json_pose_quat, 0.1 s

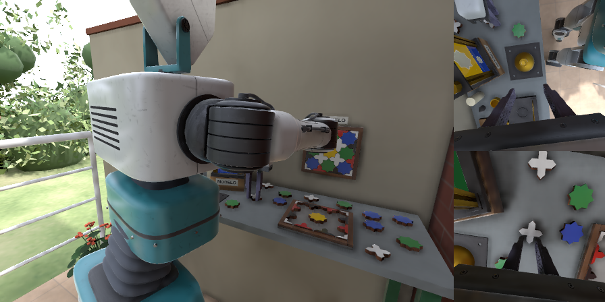R 462 59 21, -1 0 -100, 29 -96 0, 28. L 298 267 190, 0 0 -100, -95 -30 0, 70. Base. Camera -179 -454 390, 67 71 -22, 73 -69 2
{"right": {"position": [0.462, 0.059, 0.021], "rotation": [0.000, 0.989, 0.149, -0.003], "gripper": 0.028}, "left": {"position": [0.298, 0.267, 0.190], "rotation": [0.000, 0.808, -0.590, 0.001], "gripper": 0.070}, "base": [0.000, 0.000, 0.000]}

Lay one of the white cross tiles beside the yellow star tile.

{"right": {"position": [0.463, 0.060, 0.016], "rotation": [0.000, 0.989, 0.149, -0.002]}, "left": {"rotation": [0.001, 0.808, -0.590, 0.000]}}
